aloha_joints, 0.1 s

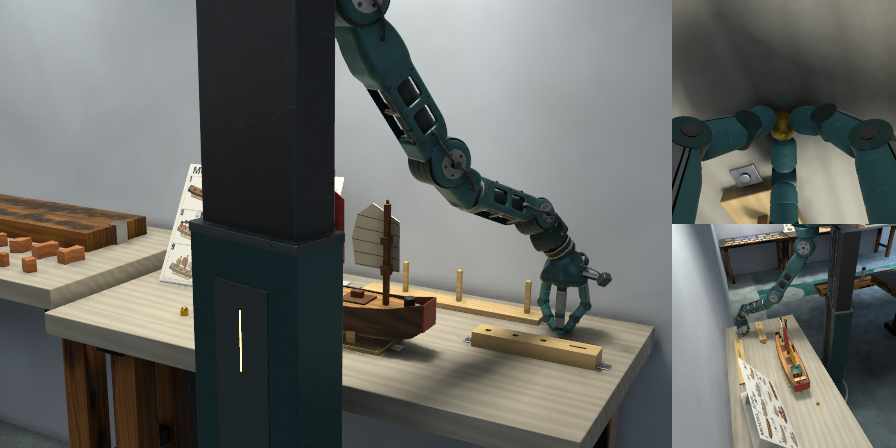R joints 20 27 41 -24 -32 -145, 528 -191 758, 0 -1 -100, -77 63 0, 12, tips 0 -15 152, 12 7 152, -12 7 152. Torso joints 769. Base. Camera -1042 -935 1377, 74 63 -24, 65 -76 0
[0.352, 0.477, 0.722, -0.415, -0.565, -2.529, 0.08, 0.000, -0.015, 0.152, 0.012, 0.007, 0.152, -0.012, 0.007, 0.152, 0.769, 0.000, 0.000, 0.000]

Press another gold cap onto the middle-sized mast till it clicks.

[0.352, 0.478, 0.721, -0.415, -0.565, -2.528, 0.00, 0.000, -0.007, 0.148, 0.001, 0.001, 0.146, -0.002, 0.001, 0.146, 0.769, 0.000, 0.000, 0.000]
